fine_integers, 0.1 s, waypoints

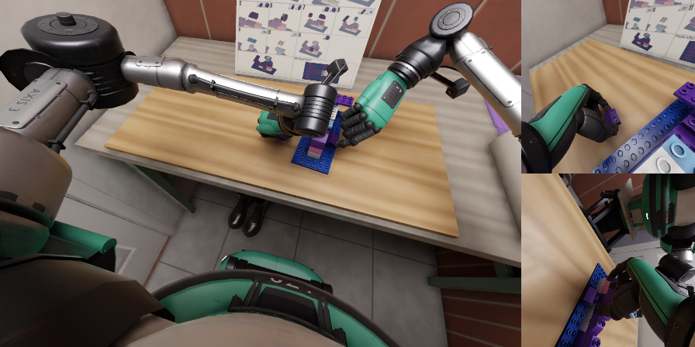R 473 -82 77, 8 50 -86, -99 17 1, 32, tips 14 14 124, 15 79 125, 7 44 70, -10 41 61, -22 40 57. L 487 65 39, 32 -14 -94, -40 -92 0, 16, tips 15 -25 125, 15 -68 126, 6 -43 74, -10 -40 66, -22 -39 60. Base. Camera 141 19 420, 46 16 -87, 25 -97 -4
47321,-8186,7749,-17418,20610,4801,3221,1402,1441,12408,1459,7912,12538,659,4412,6974,-1003,4122,6076,-2195,4004,5668,48685,6522,3917,29576,-6142,5276,1621,1537,-2455,12455,1537,-6845,12556,645,-4308,7399,-997,-4025,6617,-2157,-3903,5991,0,0,0

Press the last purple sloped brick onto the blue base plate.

45087,-8715,8452,-17840,21074,4236,3218,1378,1426,12405,1462,7962,12538,659,4367,7349,-1008,4027,6472,-2142,3962,5800,48680,6523,4583,29347,-6830,5243,121,1539,-3198,12287,1593,-6123,12344,619,-4310,7329,-968,-4069,6528,-2106,-3903,5843,8,-4,5
